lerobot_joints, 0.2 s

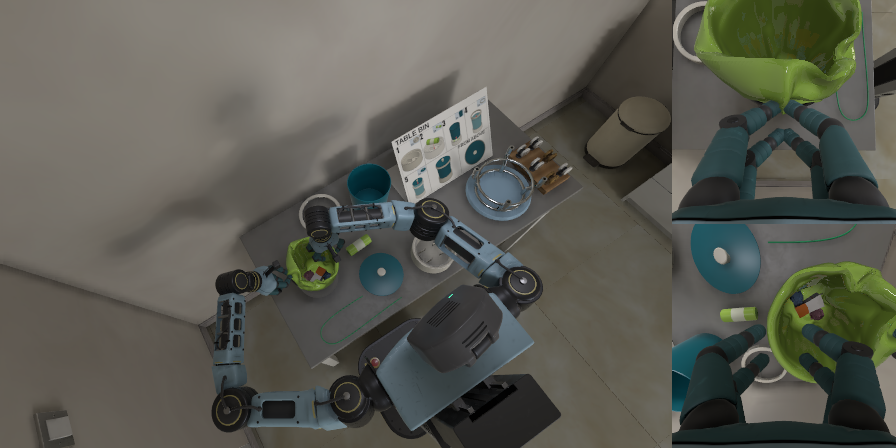R joints 84 -5 -73 65 76 -103 -22, 478 84 237, 0 0 -100, 0 100 0, 36, tips 19 -26 131, 19 26 131, -19 25 131, -19 -25 131. L joints 74 67 -75 96 111 -77 25, 484 251 197, 0 -50 -86, -100 0 0, 0, tips 18 6 133, 19 -9 133, -19 -5 132, -19 4 132. Torso joints 669. Base. Camera 91 176 1313, 38 -14 -91, -52 -85 -9
{"right_j1.pos": 83.6, "right_j2.pos": -5.4, "right_j3.pos": -72.7, "right_j4.pos": 65.3, "right_j5.pos": 76.4, "right_j6.pos": -103.4, "right_j7.pos": -21.9, "right_grip.pos": 33, "right_thumb_x.pos": 18.6, "right_thumb_y.pos": -26.2, "right_thumb_z.pos": 130.7, "right_index_x.pos": 18.6, "right_index_y.pos": 26.5, "right_index_z.pos": 131.3, "right_middle_x.pos": -18.6, "right_middle_y.pos": 25.4, "right_middle_z.pos": 130.5, "right_ring_x.pos": -18.6, "right_ring_y.pos": -25.2, "right_ring_z.pos": 130.5, "left_j1.pos": 74.1, "left_j2.pos": 67.2, "left_j3.pos": -75.1, "left_j4.pos": 96.1, "left_j5.pos": 110.9, "left_j6.pos": -76.8, "left_j7.pos": 25.1, "left_grip.pos": 0, "left_thumb_x.pos": 18.4, "left_thumb_y.pos": 6.2, "left_thumb_z.pos": 132.7, "left_index_x.pos": 18.6, "left_index_y.pos": -9.0, "left_index_z.pos": 133.1, "left_middle_x.pos": -18.6, "left_middle_y.pos": -4.7, "left_middle_z.pos": 131.9, "left_ring_x.pos": -18.6, "left_ring_y.pos": 4.4, "left_ring_z.pos": 131.8, "t1.pos": 668.7, "forward.pos": 0.0, "left.pos": 0.0, "turn_left.pos": 0.0}

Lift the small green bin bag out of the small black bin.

{"right_j1.pos": 80.9, "right_j2.pos": -2.9, "right_j3.pos": -74.0, "right_j4.pos": 67.5, "right_j5.pos": 74.7, "right_j6.pos": -101.1, "right_j7.pos": -22.4, "right_grip.pos": 33, "right_thumb_x.pos": 18.6, "right_thumb_y.pos": -25.4, "right_thumb_z.pos": 130.7, "right_index_x.pos": 18.6, "right_index_y.pos": 25.7, "right_index_z.pos": 130.5, "right_middle_x.pos": -18.6, "right_middle_y.pos": 25.8, "right_middle_z.pos": 130.6, "right_ring_x.pos": -18.6, "right_ring_y.pos": -25.6, "right_ring_z.pos": 130.6, "left_j1.pos": 74.1, "left_j2.pos": 67.2, "left_j3.pos": -75.1, "left_j4.pos": 96.0, "left_j5.pos": 111.0, "left_j6.pos": -76.8, "left_j7.pos": 25.0, "left_grip.pos": 0, "left_thumb_x.pos": 18.3, "left_thumb_y.pos": -26.6, "left_thumb_z.pos": 109.8, "left_index_x.pos": 18.6, "left_index_y.pos": 36.1, "left_index_z.pos": 96.1, "left_middle_x.pos": -18.6, "left_middle_y.pos": 35.3, "left_middle_z.pos": 97.9, "left_ring_x.pos": -18.6, "left_ring_y.pos": -35.3, "left_ring_z.pos": 97.0, "t1.pos": 668.7, "forward.pos": 0.0, "left.pos": 0.1, "turn_left.pos": 0.0}
